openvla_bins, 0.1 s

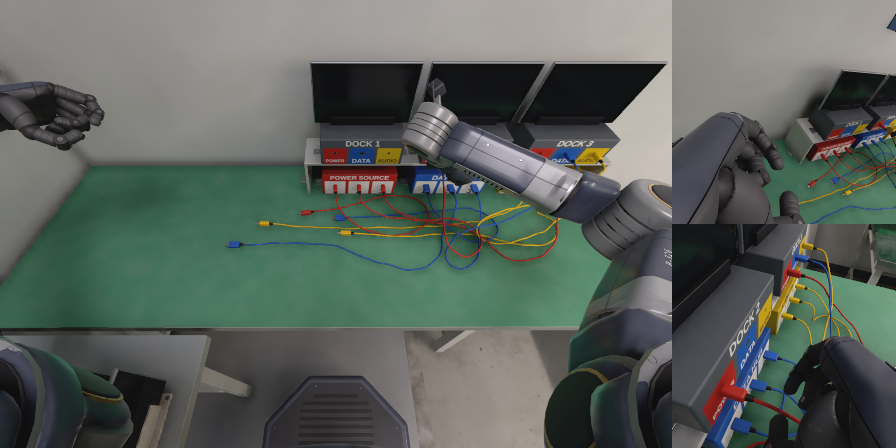R 255 -131 644, -3 12 99, 100 5 3, 11, tips 18 29 108, 18 65 108, 6 44 72, -10 40 63, -22 39 57. L -384 -145 434, 81 46 36, -19 79 -58, 12, tips 18 -28 107, 17 -66 108, 6 -43 74, -10 -40 66, -21 -39 59. Base. Head 0 54. Camera 1407, 0 -59 -81

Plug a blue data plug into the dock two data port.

127 134 121 128 121 115 32 128 128 128 128 128 128 128 128 128 128 128 128 128 128 128 128 128 128 128 128 128 31 128 128 128 128 128 128 128 128 128 128 128 128 128 128 128 128 128 128 128 128
